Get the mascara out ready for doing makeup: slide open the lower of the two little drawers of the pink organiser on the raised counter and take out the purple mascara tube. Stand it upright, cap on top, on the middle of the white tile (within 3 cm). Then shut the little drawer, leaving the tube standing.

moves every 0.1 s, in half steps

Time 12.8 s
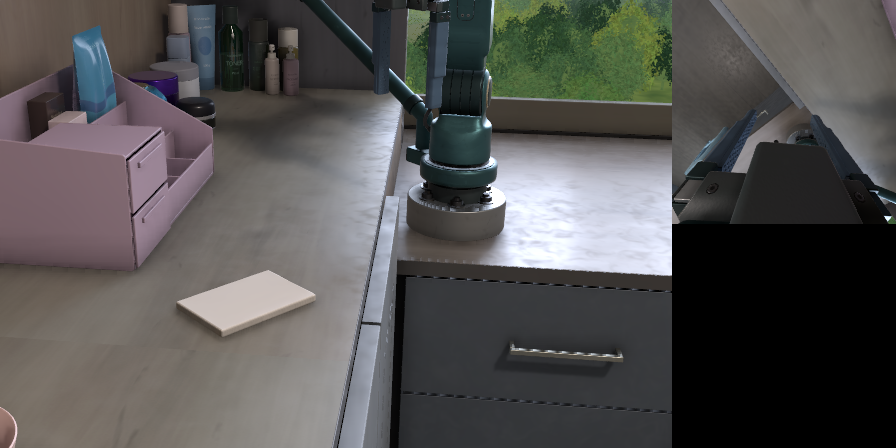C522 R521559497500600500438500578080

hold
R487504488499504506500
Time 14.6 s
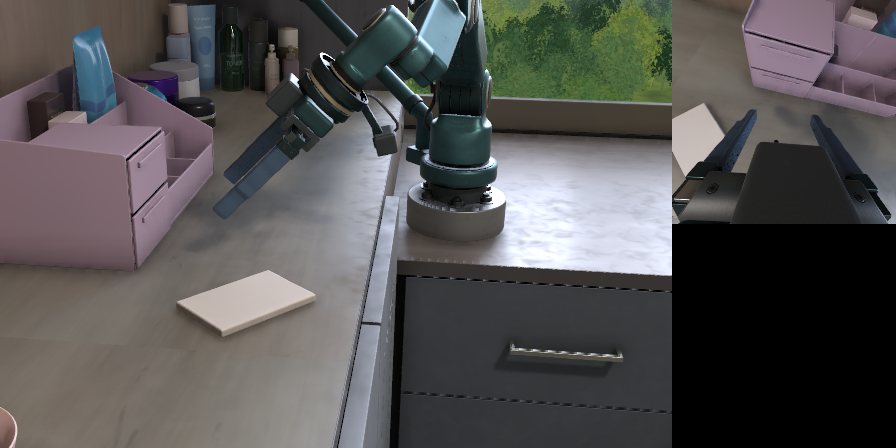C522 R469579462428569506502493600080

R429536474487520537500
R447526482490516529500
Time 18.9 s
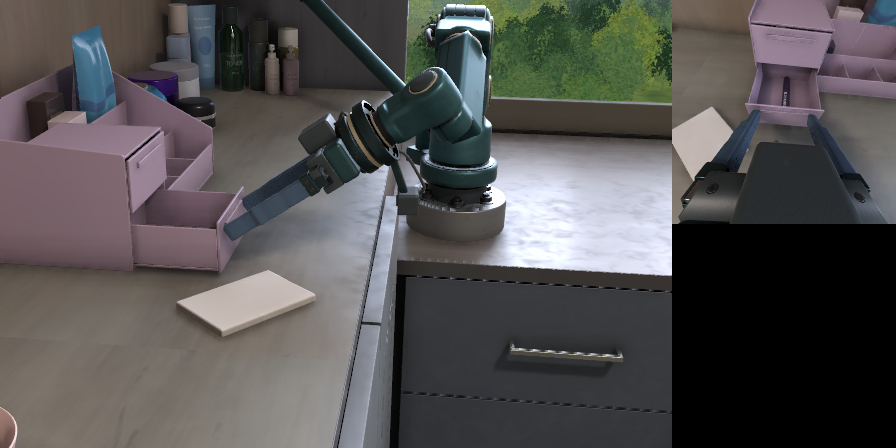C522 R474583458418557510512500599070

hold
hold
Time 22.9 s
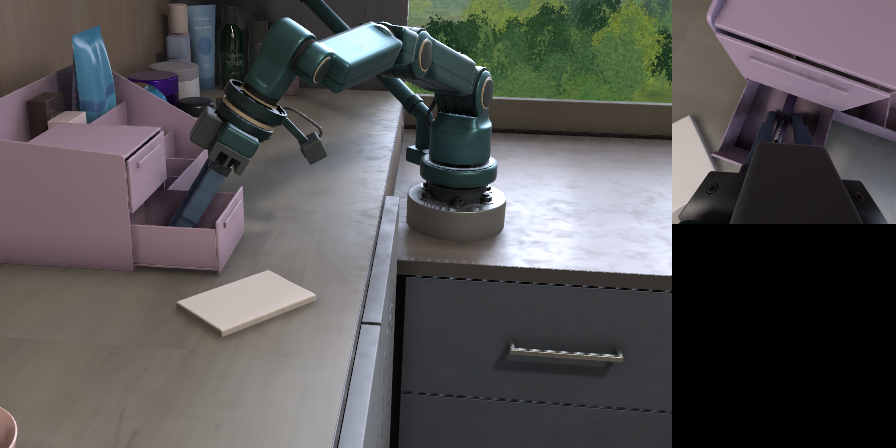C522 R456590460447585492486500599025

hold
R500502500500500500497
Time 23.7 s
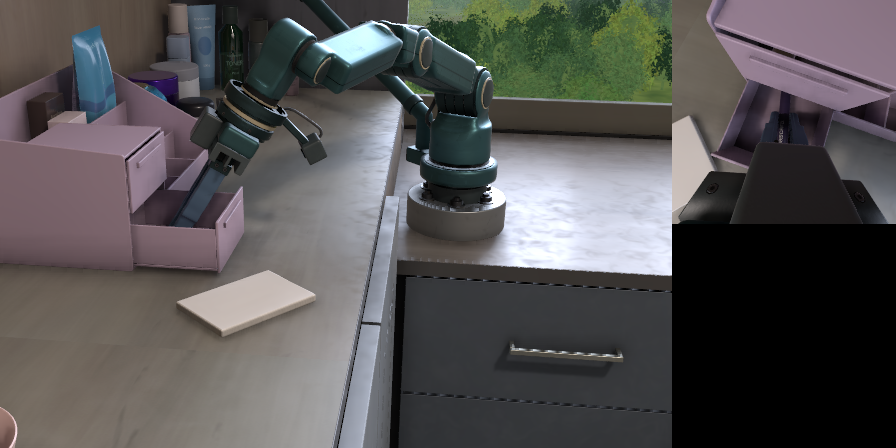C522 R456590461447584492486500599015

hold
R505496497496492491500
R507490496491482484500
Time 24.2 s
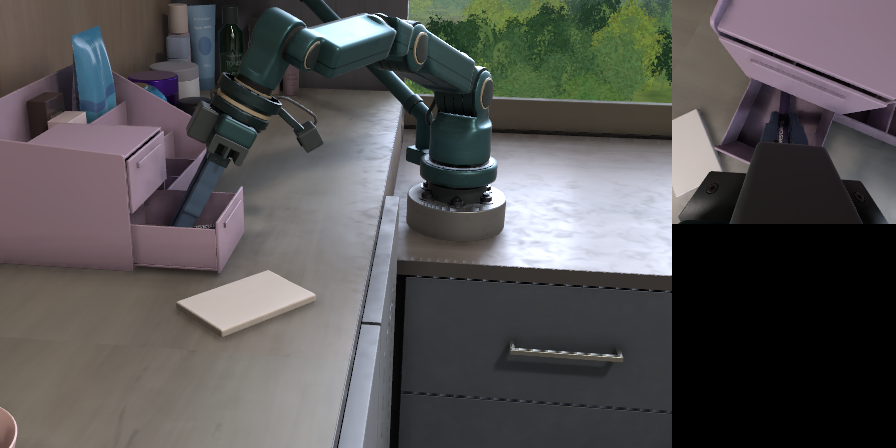C522 R457589460455588485478506597015

R502472508481470477500
R504466511480468480500
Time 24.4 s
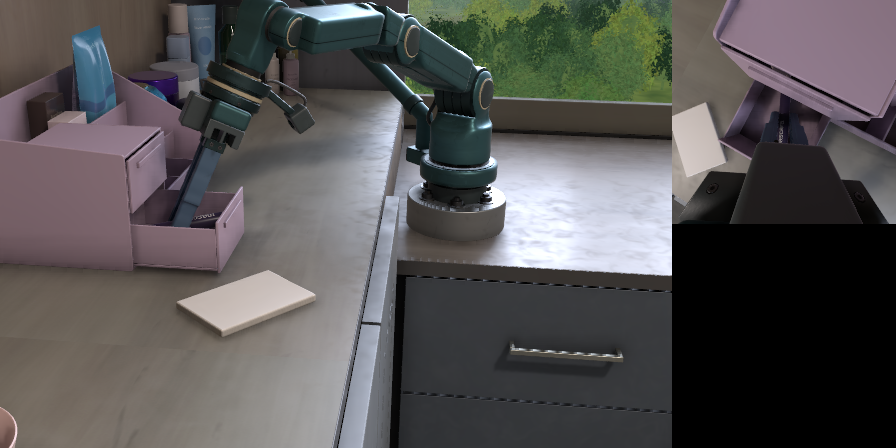C522 R457587460460589478472511596015

R511462514482472481500
R520462516488478482500
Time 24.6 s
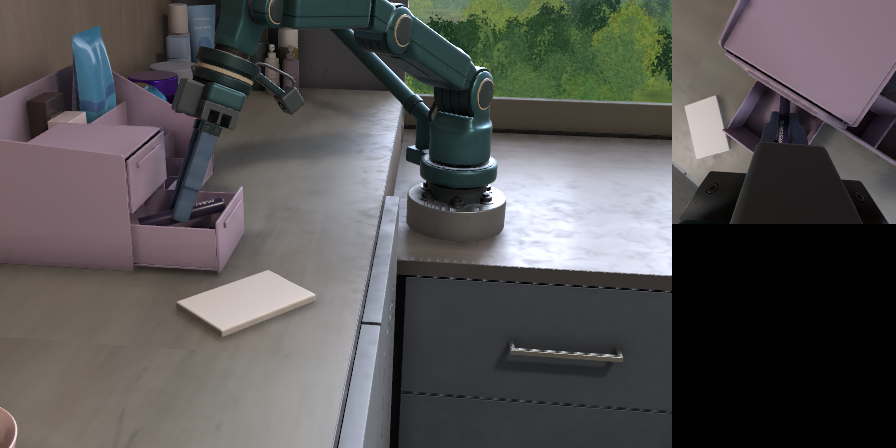C522 R458583462470590468463520591015

R526466517495486485500
R530466516498496488500
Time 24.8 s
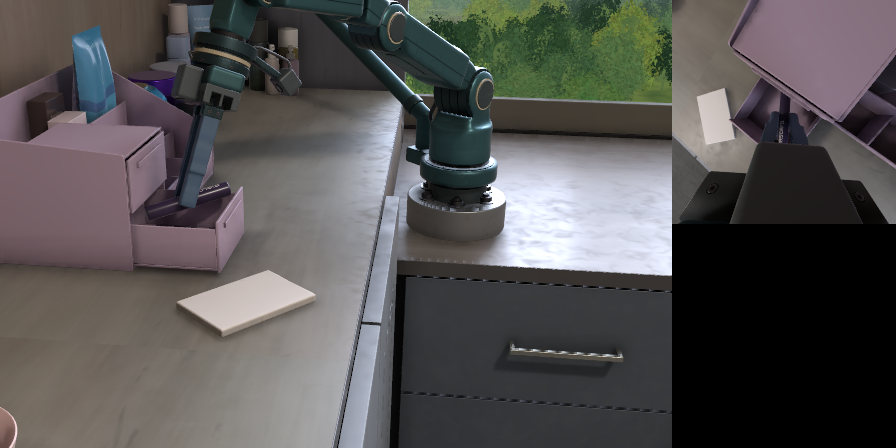C522 R460580463476590464459524588015

R530460516498510492500
R528452515497522495500
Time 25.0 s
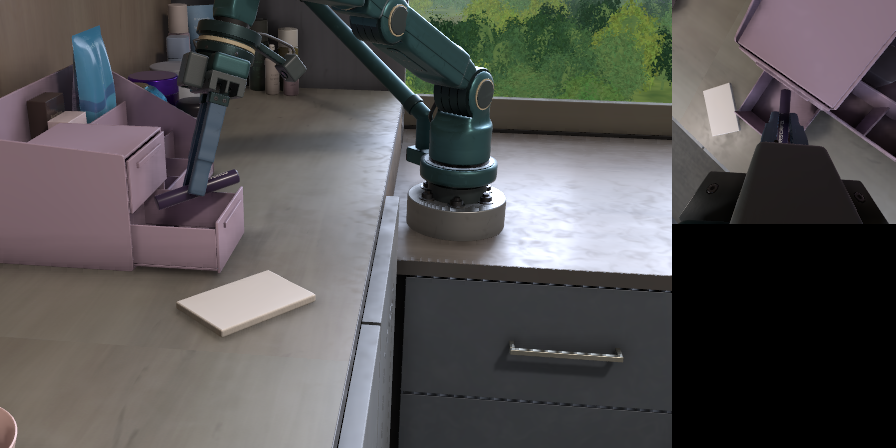C522 R462578464478591464460526588015

R521444514494532499500
R515438515492538502500
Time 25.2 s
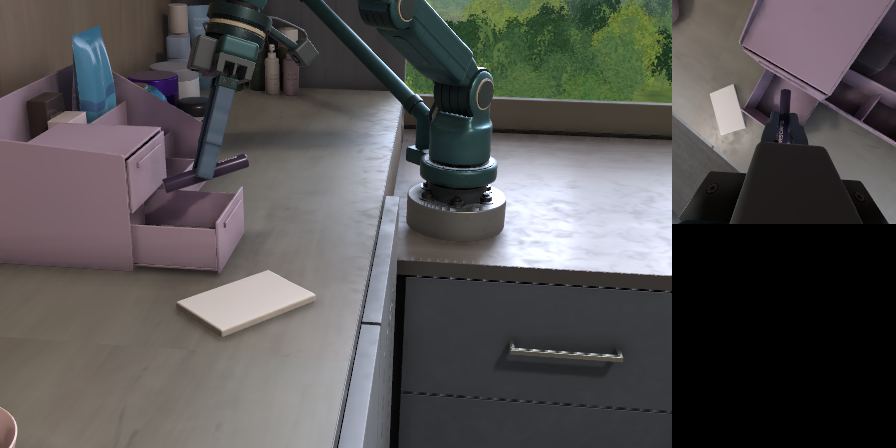C522 R464574465477591464466527590015

R506436517491542506500
R496438521491544506500
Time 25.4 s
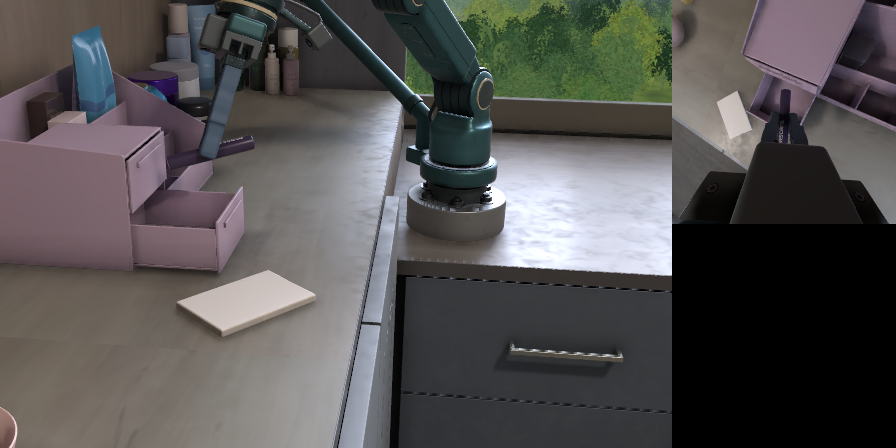C522 R465567467471589465480530593015

R486448523491544506500
R481458524491542506500
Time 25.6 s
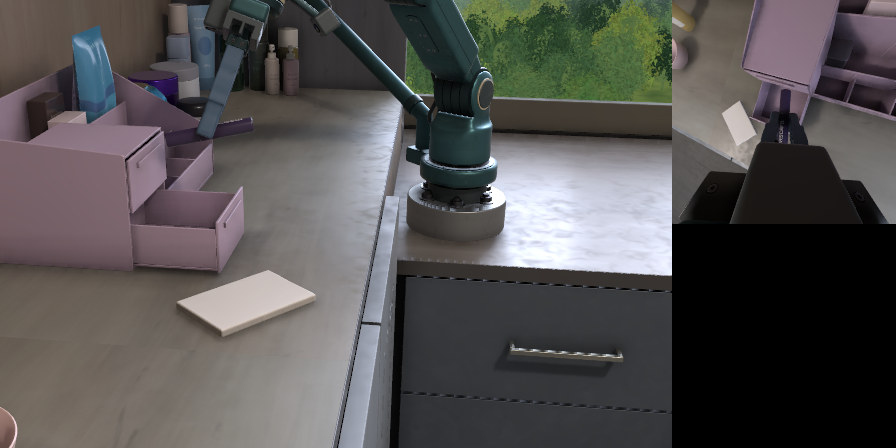C522 R465563469466588467488531594015

R474474524493538506500
R474486522495532503500
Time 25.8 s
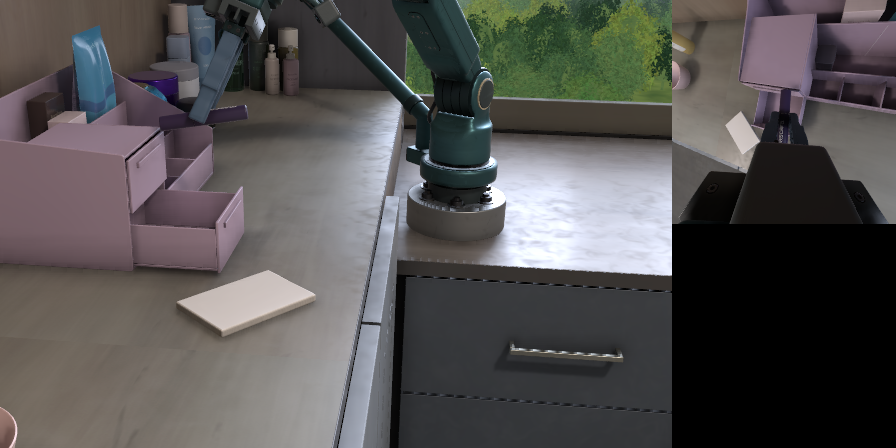C522 R463559471459586470502534594015

R480494514496522503500
hold
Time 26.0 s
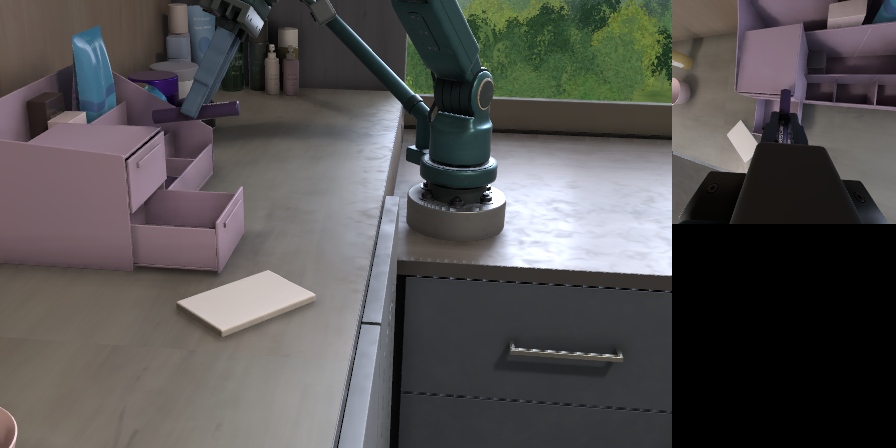C522 R461558473457586472510535593015

R496500503
hold
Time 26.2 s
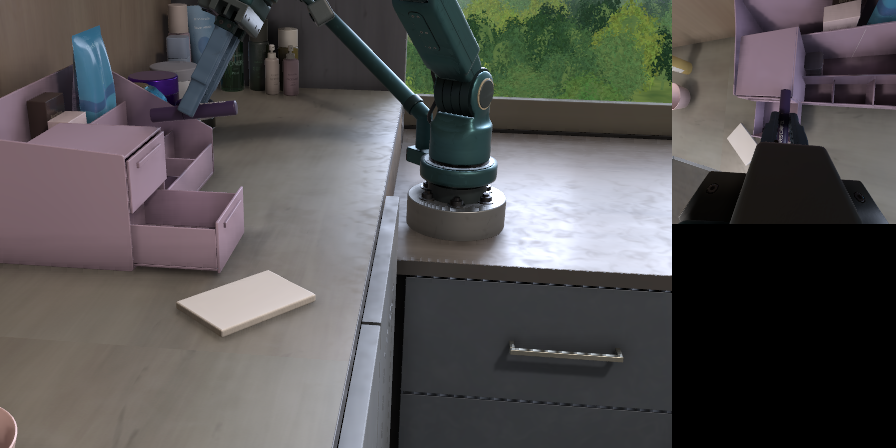C522 R460558473456585472511536593015

hold
R501510496
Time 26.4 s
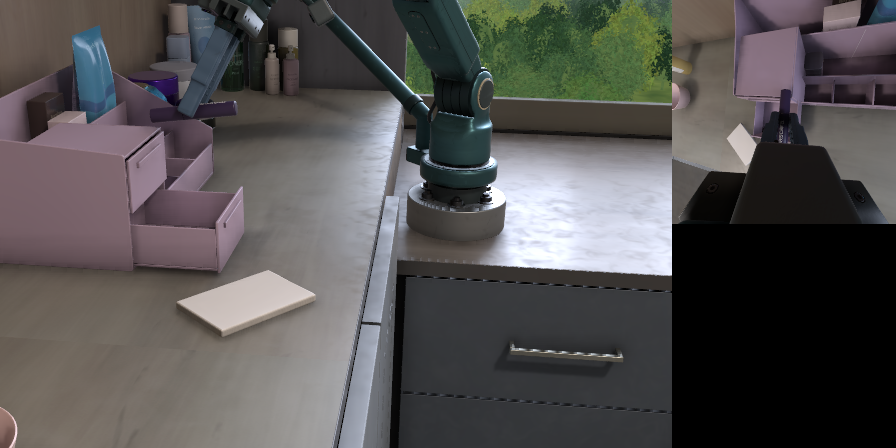C522 R460558473456585472511536593015

R502522491
R505532487
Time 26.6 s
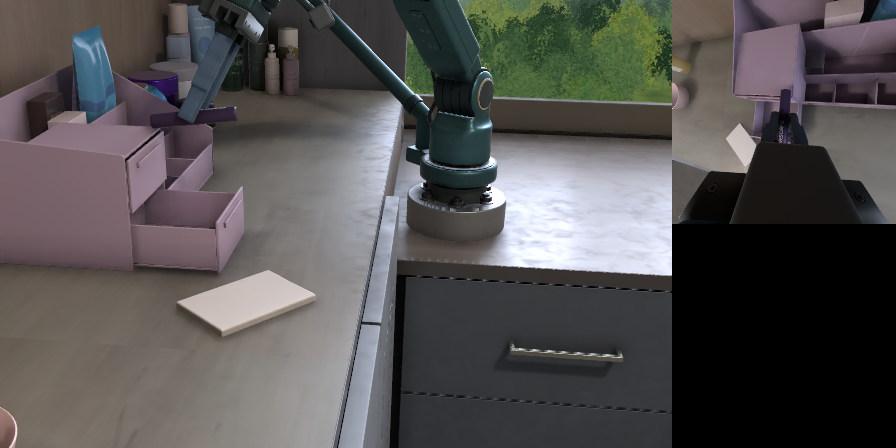C522 R460560472456585472511536593015

R505536487
R501538485
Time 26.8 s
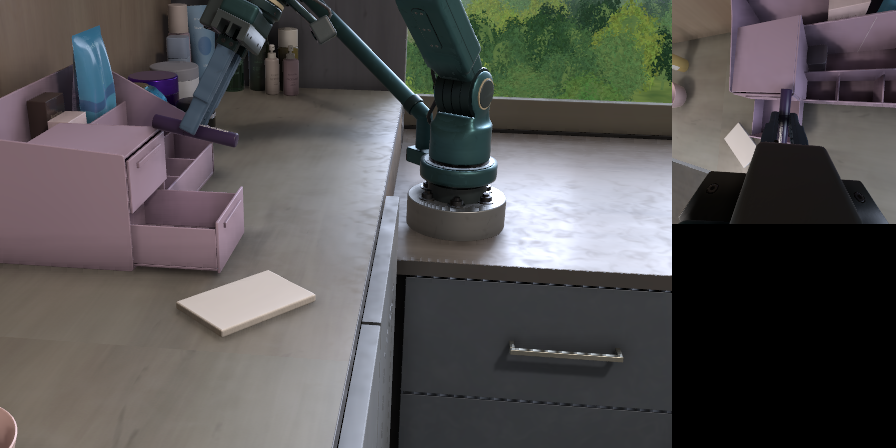C522 R461564471456585472511536593015

R495536487
R492532489
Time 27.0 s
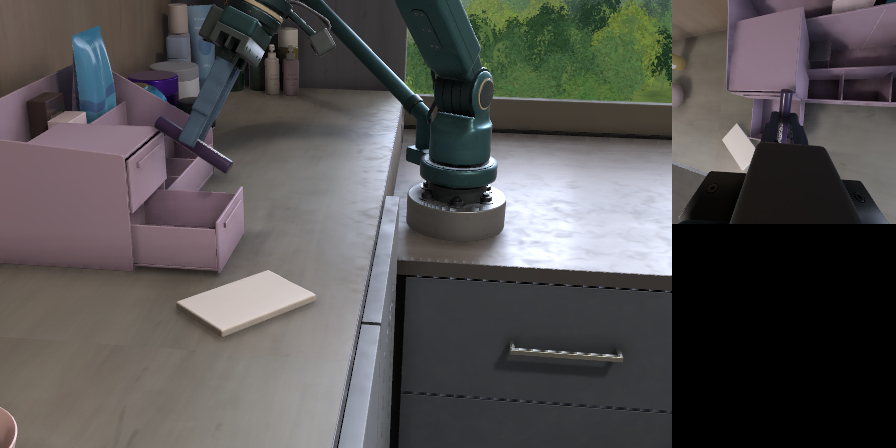C522 R460567470455585472511536593015

R491524494
R493516497
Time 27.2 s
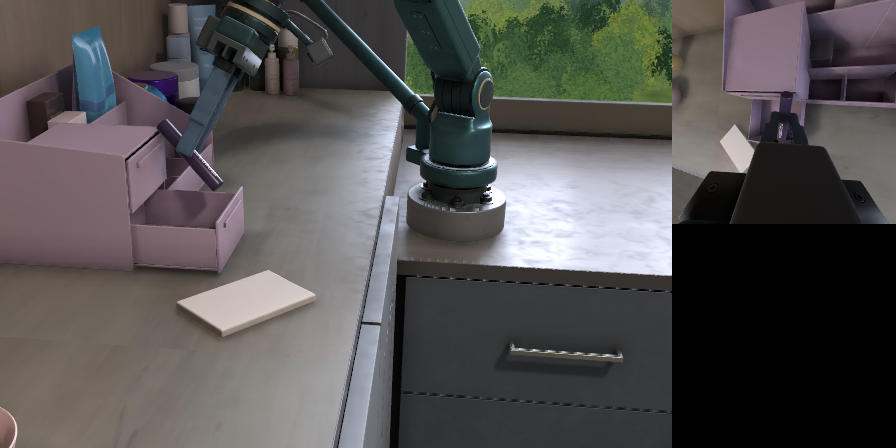C522 R460568469456585472511536593015

hold
hold
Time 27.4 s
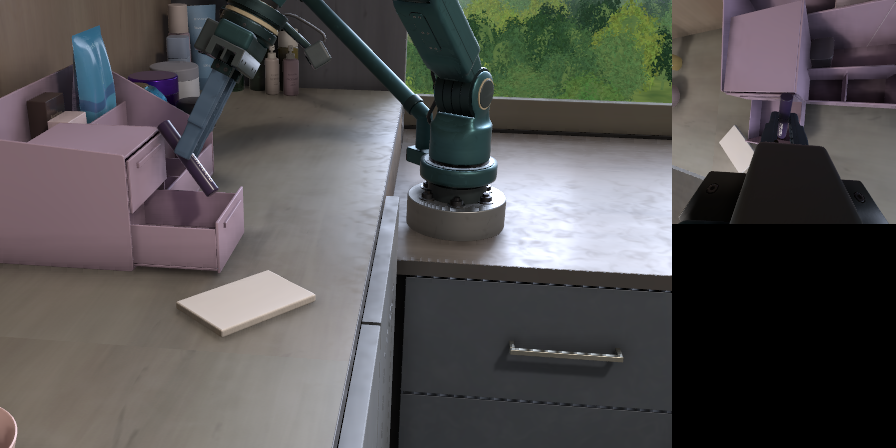C522 R459569469456585472511536593015

hold
R505494497
R511486492501498504500
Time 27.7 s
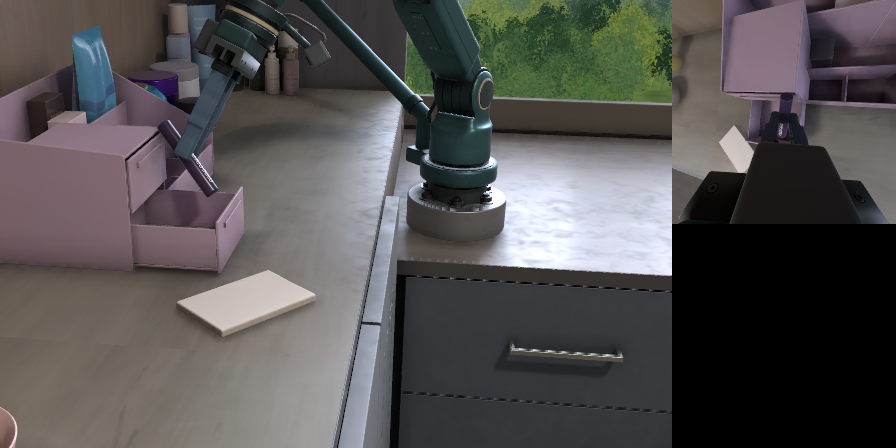C522 R459569469456585472511536593015

R517474472505492515500
R519468451509488525500
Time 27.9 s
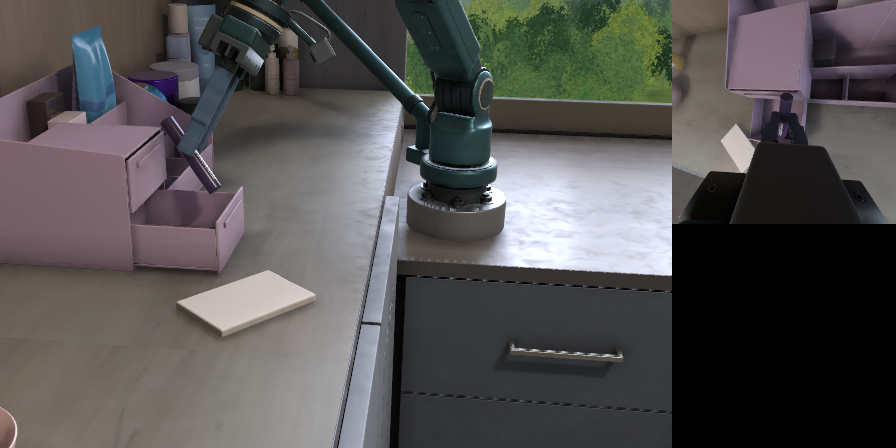C522 R461567468454584473509535593015

R524470430513484534500
R529474421514484538500
